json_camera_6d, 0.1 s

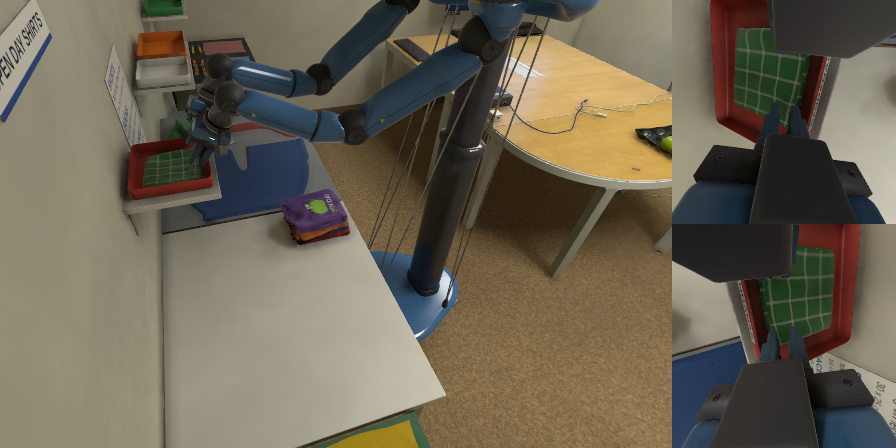R -412 -237 1140, -43 85 30, -78 -18 -60, 16. L -382 -177 1078, -57 56 60, 80 24 55, 16. Base. Camera 1023, 3 -73 -68
{"right": {"position": [-0.412, -0.237, 1.140], "rotation": [0.460, 0.494, -0.738, -0.775, -0.182, -0.605], "gripper": 0.016}, "left": {"position": [-0.382, -0.177, 1.078], "rotation": [-0.164, -0.795, 0.585, 0.802, 0.237, 0.548], "gripper": 0.016}, "base": [0.000, 0.000, 0.000]}

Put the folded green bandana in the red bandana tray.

{"right": {"position": [-0.404, -0.247, 1.134], "rotation": [0.459, 0.494, -0.738, -0.777, -0.180, -0.604], "gripper": 0.016}, "left": {"position": [-0.375, -0.188, 1.072], "rotation": [-0.164, -0.795, 0.584, 0.803, 0.236, 0.547], "gripper": 0.016}, "base": [0.000, 0.000, 0.000]}
